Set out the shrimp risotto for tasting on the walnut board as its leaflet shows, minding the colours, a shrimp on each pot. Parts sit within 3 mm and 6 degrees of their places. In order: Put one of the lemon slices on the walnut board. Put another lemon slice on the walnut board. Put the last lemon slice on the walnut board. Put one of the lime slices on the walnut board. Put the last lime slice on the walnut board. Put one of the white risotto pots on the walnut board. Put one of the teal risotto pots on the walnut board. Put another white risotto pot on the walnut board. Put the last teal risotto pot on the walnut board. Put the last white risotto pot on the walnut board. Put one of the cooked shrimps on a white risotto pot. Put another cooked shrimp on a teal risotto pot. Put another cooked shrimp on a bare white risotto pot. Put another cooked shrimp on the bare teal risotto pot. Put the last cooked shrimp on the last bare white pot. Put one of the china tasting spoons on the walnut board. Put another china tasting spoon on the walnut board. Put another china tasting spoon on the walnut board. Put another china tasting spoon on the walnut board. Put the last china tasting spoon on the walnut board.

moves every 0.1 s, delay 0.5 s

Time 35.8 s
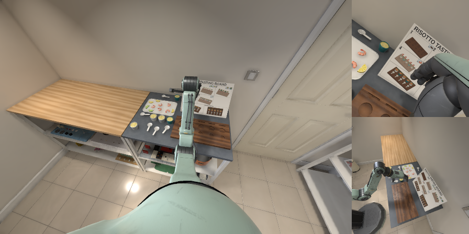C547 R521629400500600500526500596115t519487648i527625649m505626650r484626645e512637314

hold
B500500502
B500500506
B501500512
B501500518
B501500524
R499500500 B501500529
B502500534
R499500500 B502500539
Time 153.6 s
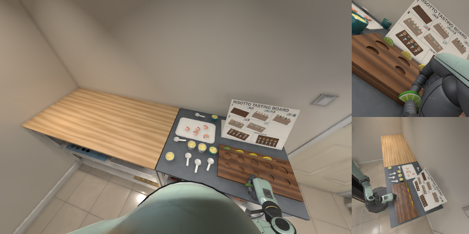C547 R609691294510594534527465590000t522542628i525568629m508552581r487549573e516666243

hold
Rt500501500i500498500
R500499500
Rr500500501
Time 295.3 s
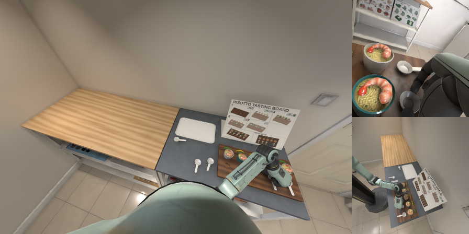C547 R644689303512599509572497430019t522530629i524581631m508554576r487552567e543655269

Rt500499500i500499500
Ri500501500
Rt500499500
Rt500499500i500502500
Rt500498500i500502500
Rt500496500i500503500
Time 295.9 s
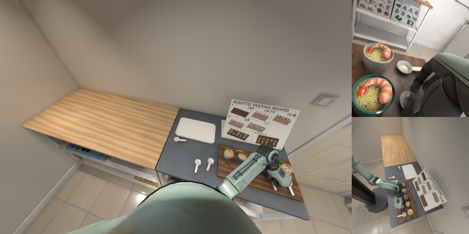C547 R644689303512599510572498430019t522530629i524581631m508554576r487552567e543655269

Rm500500501r500500501
Rt500499500i499502500m500499506r500498505
Rt500501500i499501499m500498509r500497508
Rm500498509r500497508
Rm500500507r500499506
Rr500500504
Rm500500503r500500503
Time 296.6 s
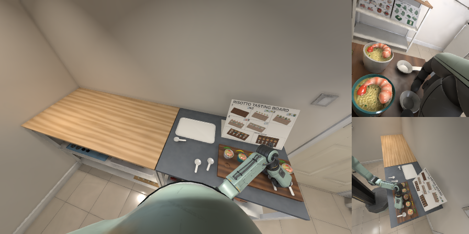C547 R644689303512599510572498430025t522525629i524585631m508554576r487552567e543655269

hold
R500495500
R500487500
R500479500
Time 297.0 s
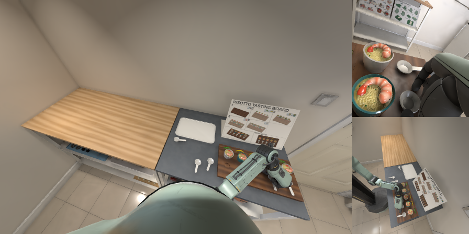C547 R644689303512599510572498430024t522526629i523586630m508552586r487548577e543655269

R500473500
R500478500
R500490500
hold
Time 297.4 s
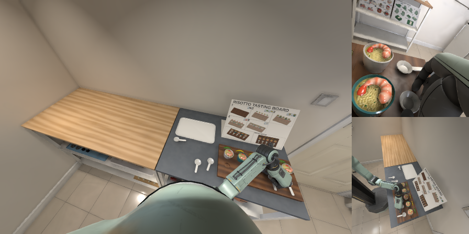C547 R644688303512599510572498430024t522526629i523586630m508552589r487548579e543655269

hold
B499500500
B492500500
B478500500
